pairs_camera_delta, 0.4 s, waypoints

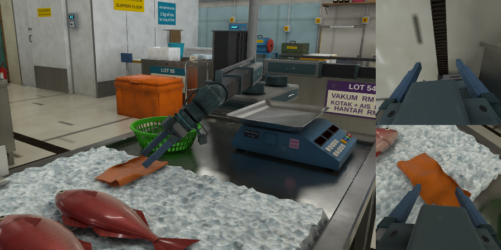R -119 94 961, -73 69 5, -18 -26 95, 80. L 1124 7 1607, -1 96 26, -58 21 -79, 80. Camera 1168, 1 -97 -26

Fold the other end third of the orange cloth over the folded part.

R: position x=+18 y=-24 z=+2 rotation rx=-2.3 ry=-19.8 rz=+1.6 | L: position x=+0 y=+0 z=+0 rotation rx=-0.1 ry=+0.0 rz=+0.0
